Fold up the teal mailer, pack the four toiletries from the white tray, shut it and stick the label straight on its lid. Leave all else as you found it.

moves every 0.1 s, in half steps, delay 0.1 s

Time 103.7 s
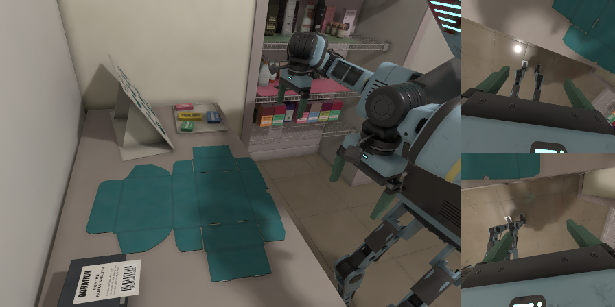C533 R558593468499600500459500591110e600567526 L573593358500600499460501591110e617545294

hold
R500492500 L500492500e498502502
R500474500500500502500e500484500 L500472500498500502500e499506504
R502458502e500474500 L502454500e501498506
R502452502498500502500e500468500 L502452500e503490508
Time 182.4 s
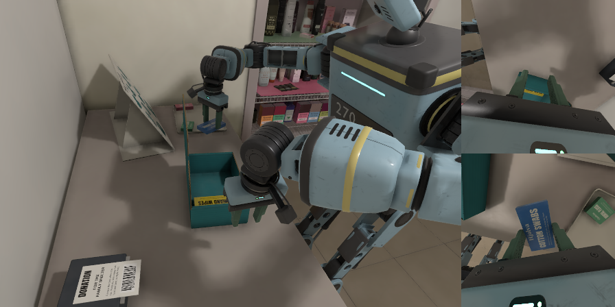C533 R491616470500600500430500571055e527568536 L516608351495598517404500471040e585540304

R504494412500538500500e461508432
R501488411500536500500
R502490413501536502500
R503488410499536502500
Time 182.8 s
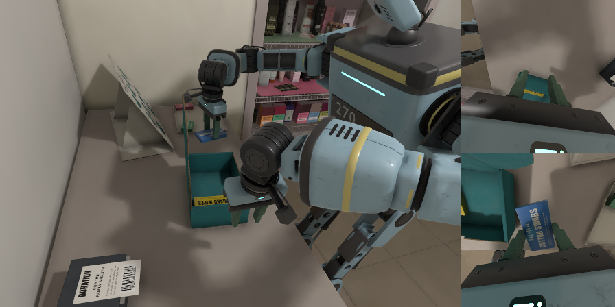C533 R491615453501600500450500587055e520569524 L516609351495598517404500471040e585541304

R503490410499536502500
R503490408500532500500
R503496408500524500500
R503522417501514502500e494504423
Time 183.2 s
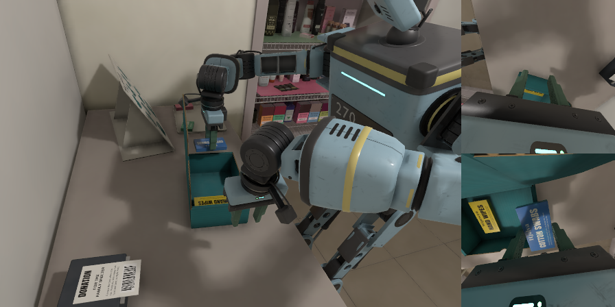C533 R492612433500600500475500597055e515570506 L516608351495598517404500471040e585540304

R502546431e500514438
R502534460
R501514489
hold
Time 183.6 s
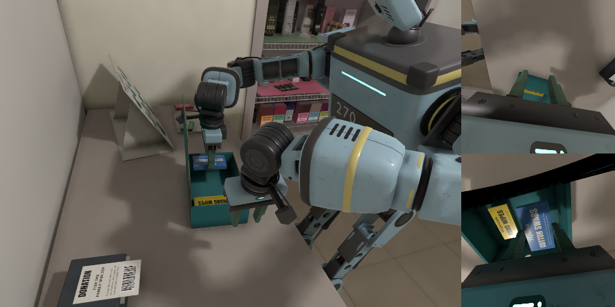C533 R493619418500600501481499598055e514572492 L516609351495598517404500471040e585540304

hold
hold
hold
hold
hold
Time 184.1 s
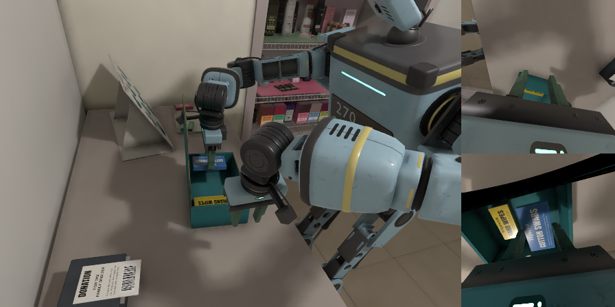C533 R493619418500600500481500598055e514572492 L516608351495598517404500471040e585540304

hold
R501534502
R501570502
R501586502
R500578500
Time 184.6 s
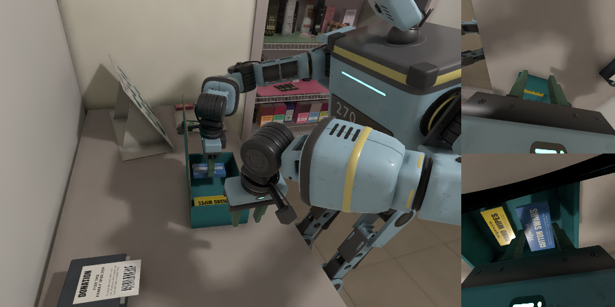C533 R493629418500600500481500598055e515576492 L516609351495598517404500471040e585540304

R502558499
R502534499500500500516
R500516500
hold
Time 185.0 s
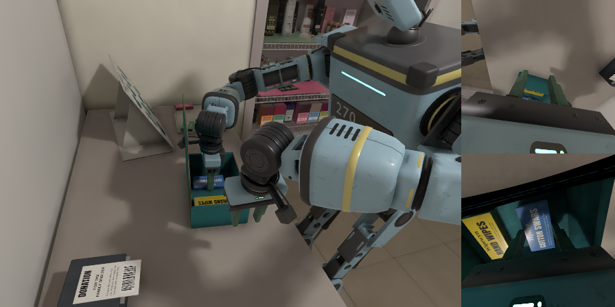C533 R493640418500600500481500598061e517582492 L516608351495598517404500471040e585540304

hold
R500492500
R500456500500498500500e491474506
R499416502500492500500e486456508
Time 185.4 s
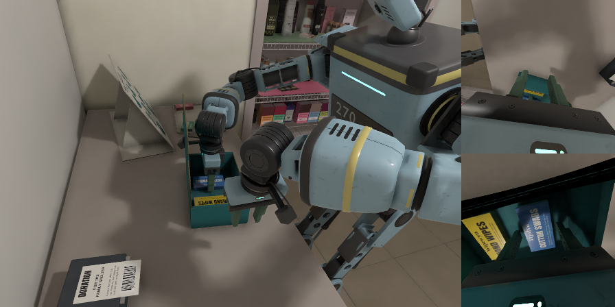C533 R493638418500600500481500598071e517583492 L516608351495598517404500471040e585540304

R499404511500482500500e488452516
R500416525499470498500e491458527
R497440550499464498500
R497464573499464498500
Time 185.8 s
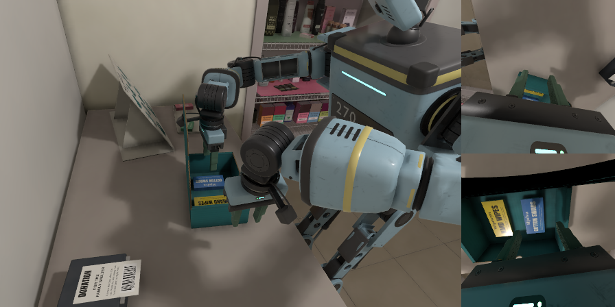C533 R493618424500600500460500592071e514572499 L516608351495598517404500471040e585540304

R496484586500464500500
R495500590502464499497
R494510588501466498500
R492510587499466498500
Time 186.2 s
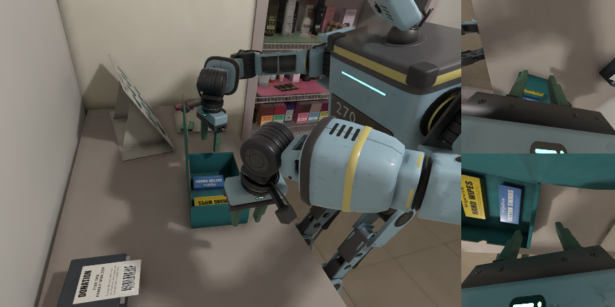C533 R492617441500600500440500580068e517570512 L516608351495598517404500471040e585540304

R489510590499464498500
R482508590502464499500e529486569
R477508587500464500500
R473508586500464500497
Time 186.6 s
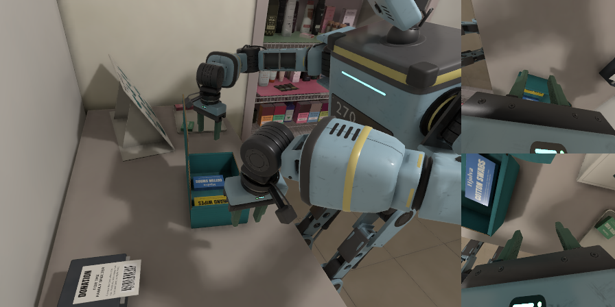C533 R488619461500600500420500560068e522569528 L516608351495598517404500471040e585540304

R469512585501464498500
R464510584502464499500
R461508581500464500500
R457508580500464500500
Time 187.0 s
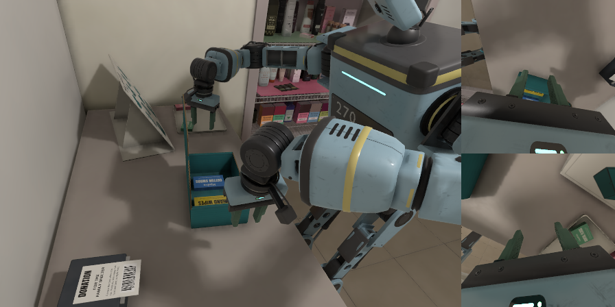C533 R481621480500600500407500536065e529568539 L516608351495598517404500471040e585540304

R454508576500464500500
R450510577500464500500
R448510576500466500500
R447516574502472499500e498494499
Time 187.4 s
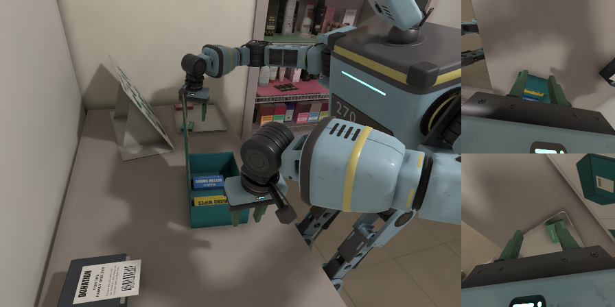C533 R470623497500600499400500510065e532567543 L516608351495598517404500471040e585540304

R455538564502484499500
R466556550
R480540528
R494514510 L500500500
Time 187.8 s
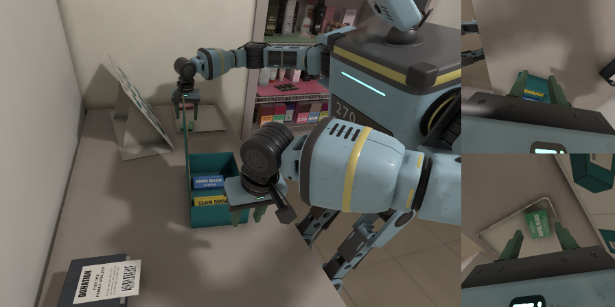C533 R461632509501600500400501500065e530568542 L516608351495598517404500471040e585540304

R500500500501500502500
hold
hold
hold
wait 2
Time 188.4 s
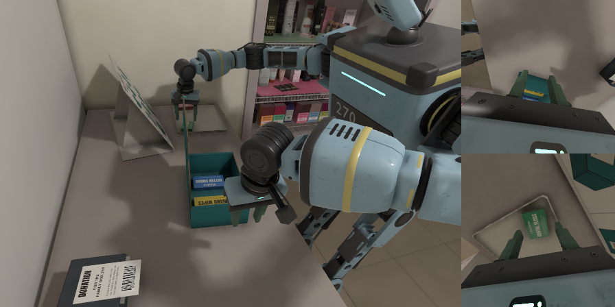C533 R460632510500600500400500500065e530569542 L516608351495598517404500471040e585540304

R504518501500502500497
R509538504500504500500
R507540504500502500497
R501530502500500500497
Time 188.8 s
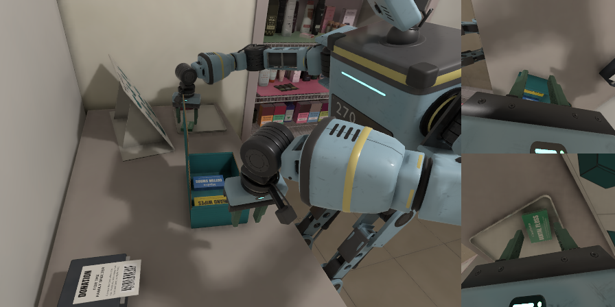C533 R462638510500600500400500502059e531570542 L516609351495598517404500471040e585540304

R500516500
hold
hold
R500500500501500502497
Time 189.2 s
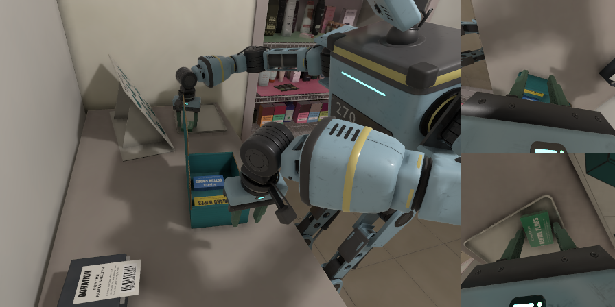C533 R462641510500600500400500501059e531572541 L516608351495598517404500471040e585540304

hold
R500500500500500500497
hold
R500500500500500500497
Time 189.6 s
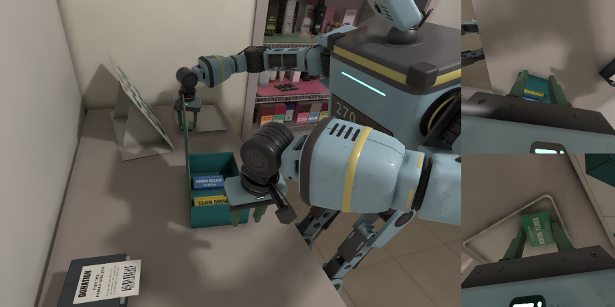C533 R462641510500600500400500501053e531572542 L516608351495598517404500471040e585540304

hold
R500500500500500500497
hold
R501492498500500500497
R504456491
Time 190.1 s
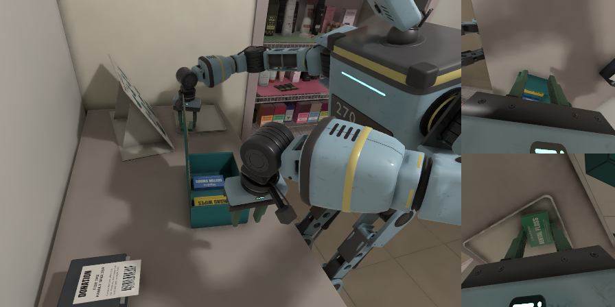C533 R462640510500600500400500501049e531572542 L516608351495598517404500471040e585540304

R509420481500504500500
R524418457500518500497
R538440432500530500500e499478502
R544466418500536500500e495488497
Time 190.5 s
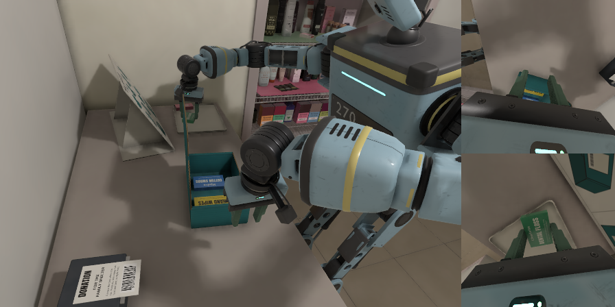C533 R466626503499600500401499510048e532568544 L516608351495598517404500471040e585540304

R549482412498538501500e491498490
R553492410499538498500e487506483
R548486409500536500500
R547490405500536500500
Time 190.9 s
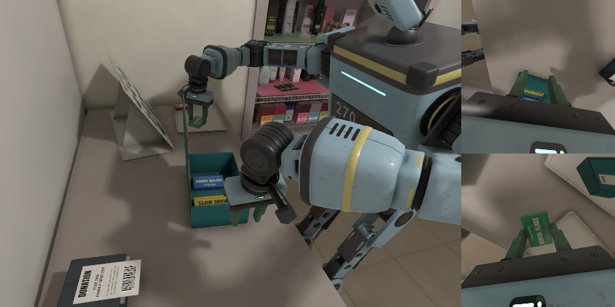C533 R477621484500600500407500538048e530566542 L516608351495598517404500471040e585540304

R543488406498538501500
R538488403498538501500
R534488402500536500500e468504440
R531488399500536500500e466502433
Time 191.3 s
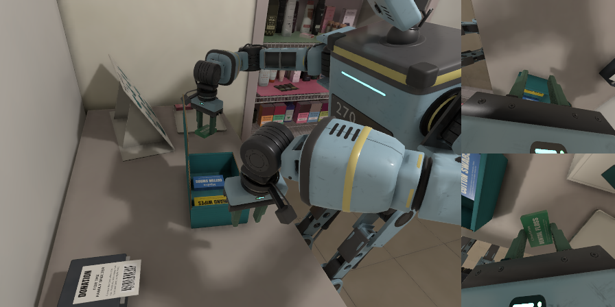C533 R487619463499600500422500562048e525569533 L516608351495598517404500471040e585540304

R529488399498536501500e468504428
R527490400498536501500
R523486399500538500500
R518490396500538500500
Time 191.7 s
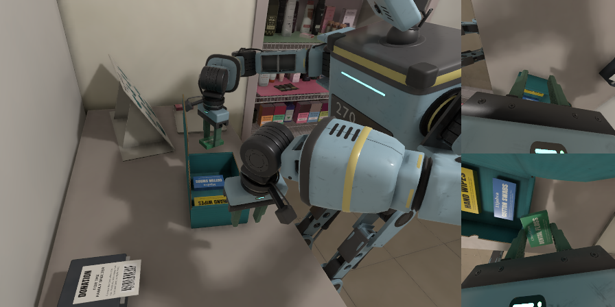C533 R494615438500600500445500583048e516570511 L516608351495598517404500471040e585540304

R512490396498536501500
R510488398498536501500e489492404
R508488398501536502500
R506490397501530502500
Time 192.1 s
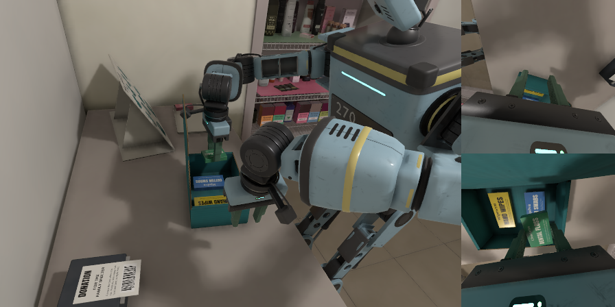C533 R496613415500600500470500595048e514569490 L516608351495598517404500471040e585540304

R506498397498522501500
R506520412498512501500
R504542431
R502534462
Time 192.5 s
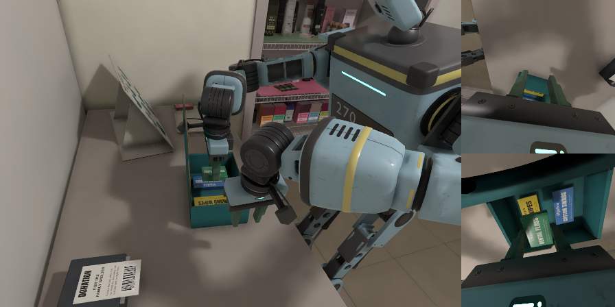C533 R498617395501600500481500598048e517570470 L516609351495598517404500471040e585540304

R499514490499498502500
hold
R501500502
hold
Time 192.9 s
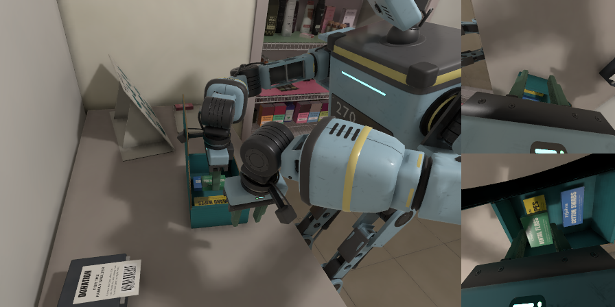C533 R498619394500600500480500598048e517571469 L516608351495598517404500471040e585540304

hold
hold
hold
R498528501
R498558501
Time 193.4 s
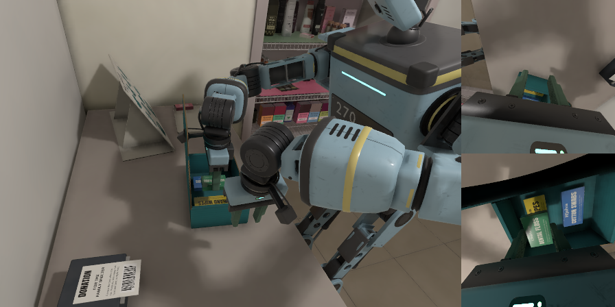C533 R498619394500600499480500598048e517571469 L516608351495598517404500471040e585540304

R500572500e508528498
R500564500e507522496
R500550500e507520496
R500534500500500500516e503516497
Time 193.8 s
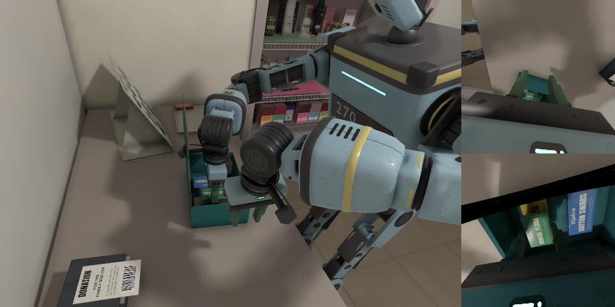C533 R498632394500600500480500598048e519577468 L516608351495598517404500471040e585540304

R500516500
hold
hold
R500492500
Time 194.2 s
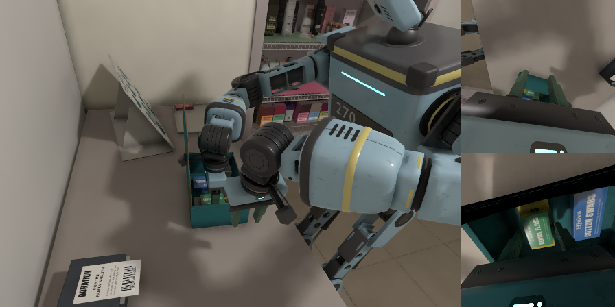C533 R498637393500600500480500598064e519579468 L516608351495598517404500471040e585540304

R501454502
R500414506500502500500
R496406526501508502500
R495420551502514501500
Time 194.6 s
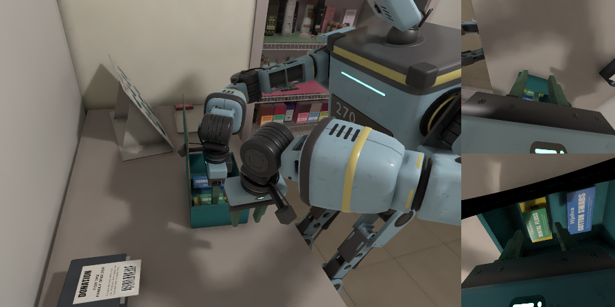C533 R498627394500600499481501598064e518575469 L516608351495598517404500471040e585540304

R491448575502520501500
R489476592502526501503e486492587
R490492602503528503500e492498595
R488496604503526503506e498502596
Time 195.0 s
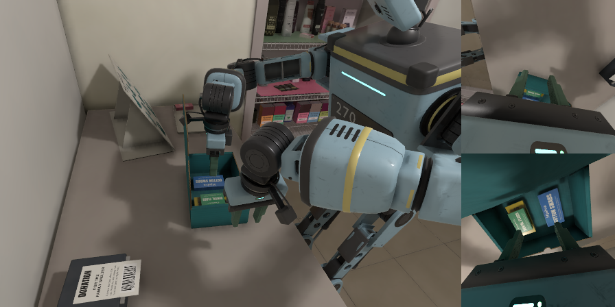C533 R496615410498600501495499600065e514570484 L516609351495598517404500471040e585540304

R490500604503526503500e506504594
R490502602503526503504e511502590
R488500603503526503500e515498589
R490502602502526501504e521498588
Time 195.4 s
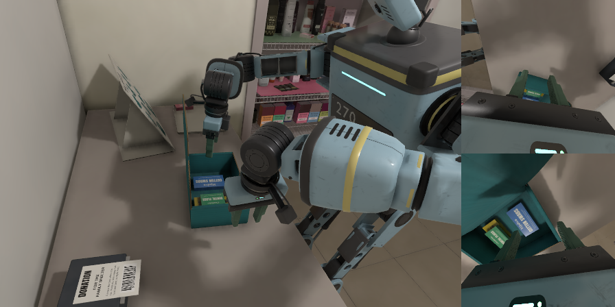C533 R493614433495600504516497599075e515571505 L516608351495598517404500471040e585540304

R490500602502526501500
R490498604501526504504
R492502603503526503500
R490500604503526503504
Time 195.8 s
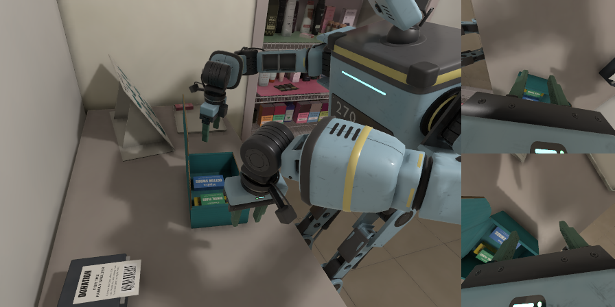C533 R491614456494600506536497593083e521570525 L516608351495598517404500471040e585540304

R490500604503526503500
R492498602503526503504
R492500602503526503500
R491500606503528503504e547478562
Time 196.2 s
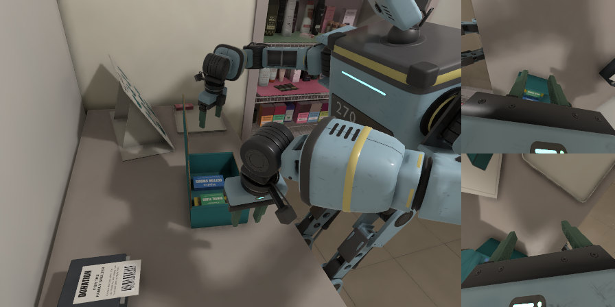C533 R488614479492599509554496584091e530568541 L516608351495598517404500471040e585540304

R486502603503528503500
R482504602503526503504
R472506598503526505500
R461508595503526505500
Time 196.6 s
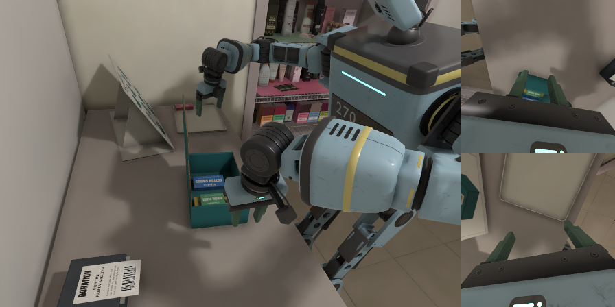C533 R485615501492599513570497571099e540564553 L516608351495598517404500471040e585540304

R451512589503526503500
R446516587503526503500
R443518583503524505500
R443516583503526505500
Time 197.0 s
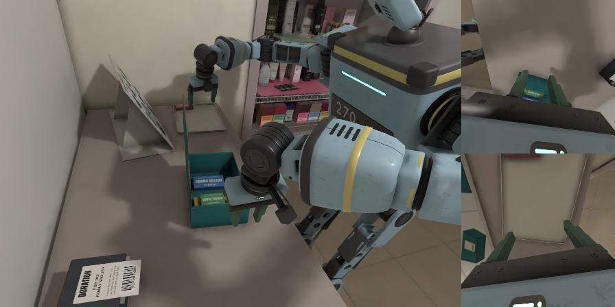C533 R475618522492598516583498555099e544564556 L516608351495598517404500471040e585540304

R442514586503526505500e484500486
R442514586503524505500
R441516584
R443522581501504502500
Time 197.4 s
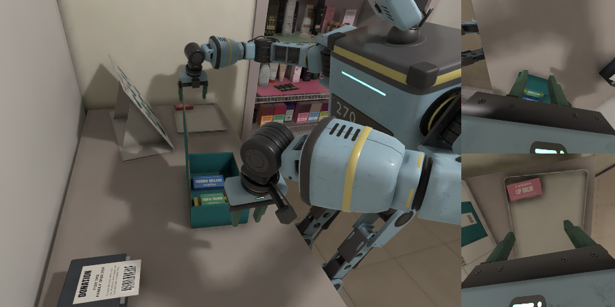C533 R462621541493598519593500538099e540565553 L516608351495598517404500471040e585540304

R452542569
R464558551
R480542526502498499500
hold
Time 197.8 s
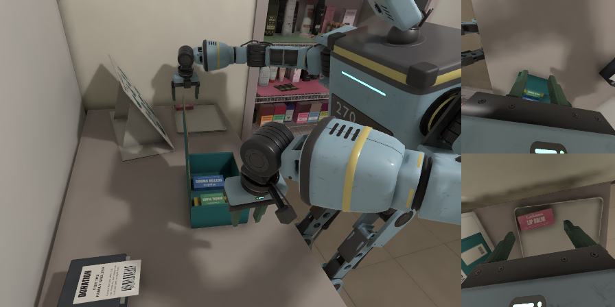C533 R451630556493598519594500535099e532569544 L516608351495598517404500471040e585540304

hold
hold
hold
hold
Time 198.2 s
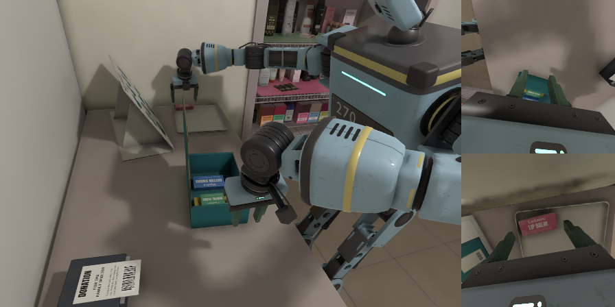C533 R450632557493598519593500536099e531569542 L516608351495598517404500471040e585540304

hold
R500500500
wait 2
R497516503500500500497
R493532506
R495536503
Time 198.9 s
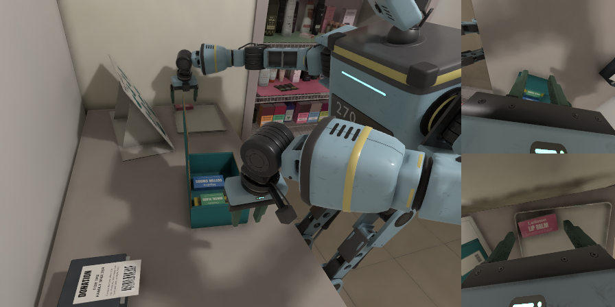C533 R450634557493598519593500536096e531570542 L516608351495598517404500471040e585540304

R498528501501498502497
R500516500
R500504500500500500500
hold
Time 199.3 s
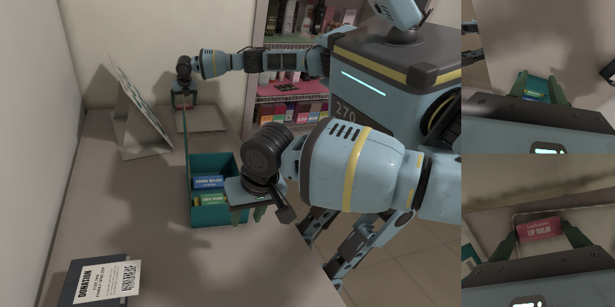C533 R449639558492598519593500537093e530573539 L516608351495598517404500471040e585540304

R500500500500500500497
R500500500
R500500500500500500497
hold
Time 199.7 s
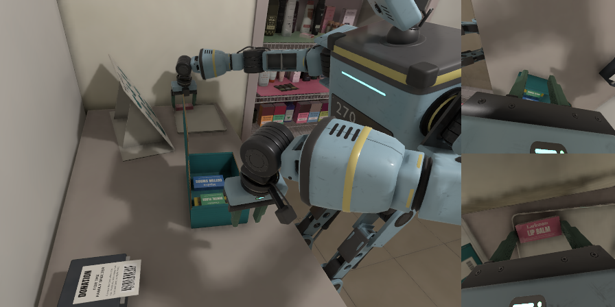C533 R449639558492598519593500537087e530573539 L516608351495598517404500471040e585540304

R500500500500500500497
hold
R500500500500500500497
hold
R501492498500500500497
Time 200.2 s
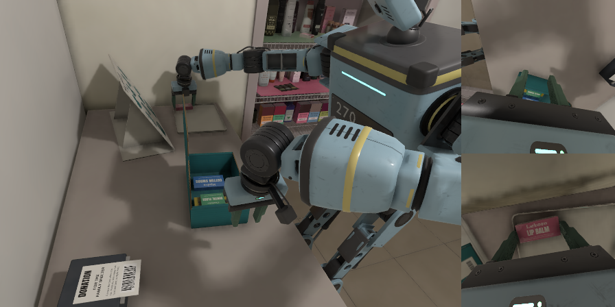C533 R449639558492598519593500537084e530573539 L516608351495598517404500471040e585540304

R506456490
R511422479
R523426455500490500497e531464548
R534450433499478498500
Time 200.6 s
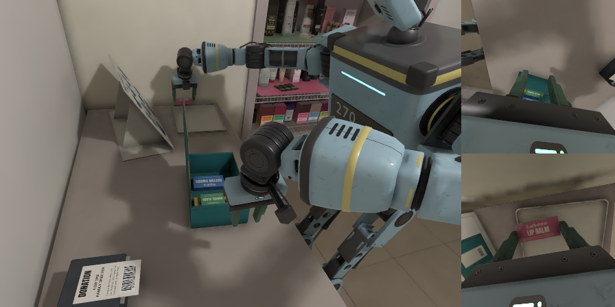C533 R451628554491598519593501538083e532569544 L516608351495598517404500471040e585540304

R543474420499472498500
R545486412498470499497
R548492407498468499500
R548494407498468499500
